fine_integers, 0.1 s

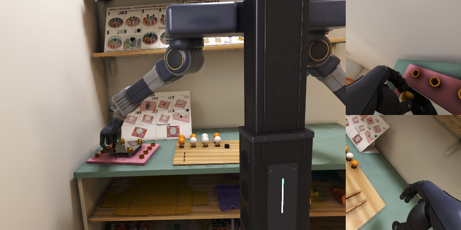R 417 -310 254, 14 3 -99, 96 26 14, 50, tips 15 14 124, 24 79 126, 6 79 125, -10 41 66, -22 39 60. L 472 549 59, 0 0 -100, 66 -75 0, 22, tips 16 -27 124, 23 -65 125, 6 -64 125, -10 -40 65, -22 -39 59. Base. Camera -800 316 460, 98 -6 -20, -8 -100 -6
41743,-31046,25386,18551,24185,1701,5013,1507,1417,12430,2352,7923,12557,634,7937,12512,-979,4061,6622,-2165,3924,5977,47249,54860,5912,29373,11051,52,2211,1584,-2738,12424,2324,-6462,12499,629,-6435,12506,-1015,-3992,6519,-2158,-3882,5879,0,0,0

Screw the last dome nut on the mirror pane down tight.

41709,-31036,25399,18564,24199,1732,4992,1497,1381,12430,2404,7957,12556,632,7941,12508,-986,4089,6632,-2151,3930,5978,47263,54827,5916,28770,12575,39,200,1782,-5388,11526,2174,-5237,12146,572,-5216,11999,-1006,-4040,6233,-2096,-3958,5679,0,-9,-3
